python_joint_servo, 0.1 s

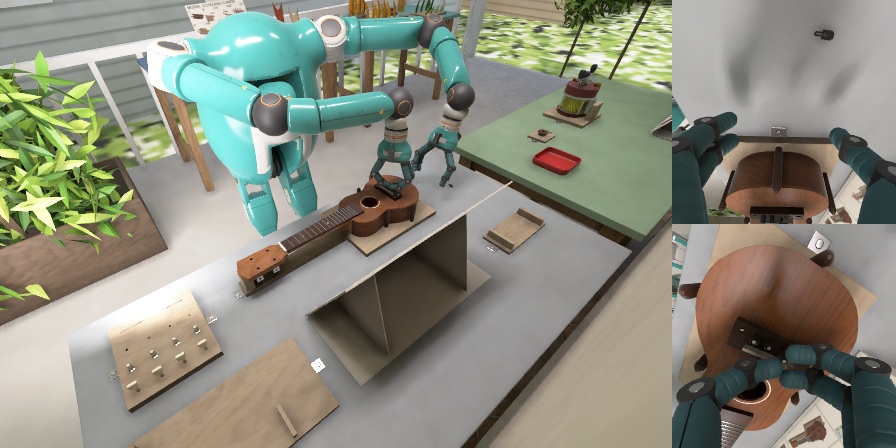R joints 94 -4 -67 53 69 -92 37, 450 171 86, 9 -6 -99, 80 60 4, 0, tips 0 -10 129, 12 10 131, -12 3 128. L joints 63 84 -69 100 -75 62 27, 433 342 58, 2 -30 -95, 100 5 0, 89, tips 0 54 145, 12 -53 147, -12 -53 147. Torso joints 478. Base. Camera 1004 -347 646, -63 37 -68, 54 84 -3
right.servo_j([1.633, -0.067, -1.164, 0.924, 1.209, -1.608, 0.644])
right.gripper.move(0.000)
right.move_thumb(0.000, -0.010, 0.129)
right.move_index(0.012, 0.010, 0.131)
right.move_middle(-0.012, 0.003, 0.128)
left.servo_j([1.091, 1.465, -1.196, 1.741, -1.303, 1.083, 0.472])
left.gripper.move(0.089)
left.move_thumb(0.000, 0.054, 0.145)
left.move_index(0.012, -0.053, 0.147)
left.move_middle(-0.012, -0.053, 0.147)
torso.move(0.478)
base.move(0.000, 0.000, 0.000)

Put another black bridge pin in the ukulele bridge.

right.servo_j([1.634, -0.067, -1.164, 0.925, 1.209, -1.609, 0.645])
right.move_thumb(0.000, -0.006, 0.127)
right.move_index(0.012, 0.002, 0.127)
